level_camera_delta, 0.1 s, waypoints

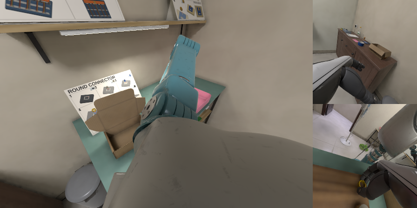R 67 541 450, 0 100 0, 15 0 -99, 18, tips 15 31 124, 24 64 125, 7 65 125. L -350 418 -253, -31 52 79, 90 -11 43, 96, tips 15 12 123, 21 -106 124, 4 -106 125. Base. Head -86 39. Camera 563, 0 63 77, 100 0 0

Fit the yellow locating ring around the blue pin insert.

R500450501500500500486t501514496i499494498m499493498 L501500500 B500500500
